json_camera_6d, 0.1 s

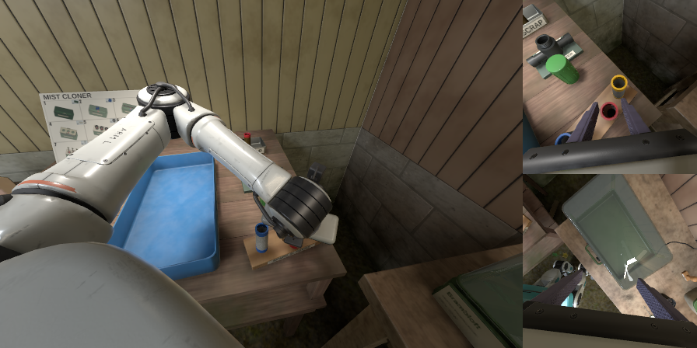R 466 167 12, 0 79 62, 82 36 -45, 128. L 93 143 460, 17 39 90, 94 22 -27, 52. Base. Head 35 38. Camera 1322, 0 -79 -62
{"right": {"position": [0.466, 0.167, 0.012], "rotation": [0.575, -0.505, 0.643, 0.818, 0.355, -0.452], "gripper": 0.128}, "left": {"position": [0.093, 0.143, 0.460], "rotation": [0.302, -0.894, 0.331, 0.937, 0.215, -0.274], "gripper": 0.052}, "base": [0.000, 0.000, 0.000], "head": [0.612, 0.665]}

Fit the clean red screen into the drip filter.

{"right": {"position": [0.466, 0.167, 0.012], "rotation": [0.575, -0.505, 0.643, 0.818, 0.355, -0.453], "gripper": 0.128}, "left": {"position": [0.093, 0.143, 0.460], "rotation": [0.302, -0.894, 0.331, 0.937, 0.215, -0.273], "gripper": 0.025}, "base": [0.000, 0.000, 0.000], "head": [0.612, 0.665]}
